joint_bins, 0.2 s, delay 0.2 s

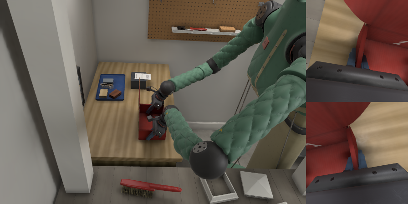R joints 18 31 -47 110 12 -76 48, 685 -126 803, 51 3 -86, 6 -100 0, 9. L joints 64 37 -108 110 23 -70 100, 669 98 802, 52 3 -86, 7 -100 0, 10. Torso joints 847. Base. Camera 663 1015 1771, 0 -79 -62, -100 -4 6

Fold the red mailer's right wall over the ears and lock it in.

128 128 128 128 128 128 128 17 128 128 128 129 128 127 128 19 129 128 128 128
